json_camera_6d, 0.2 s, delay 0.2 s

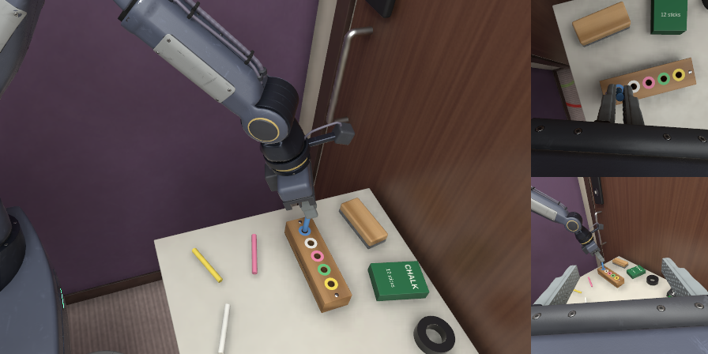R 33 212 279, 36 -56 75, 93 32 -21, 110. L 76 52 758, 31 64 71, 1 74 -67, 9. Camera 1490, 7 -67 -74
{"right": {"position": [0.033, 0.212, 0.279], "rotation": [0.118, -0.765, -0.633, 0.925, 0.317, -0.210], "gripper": 0.110}, "left": {"position": [0.076, 0.052, 0.758], "rotation": [0.950, -0.216, -0.223, 0.011, 0.741, -0.672], "gripper": 0.009}}

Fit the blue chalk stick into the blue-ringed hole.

{"right": {"position": [0.033, 0.211, 0.279], "rotation": [0.117, -0.765, -0.633, 0.925, 0.316, -0.210], "gripper": 0.110}, "left": {"position": [0.075, 0.061, 0.767], "rotation": [0.950, -0.217, -0.225, 0.011, 0.741, -0.671], "gripper": 0.006}}
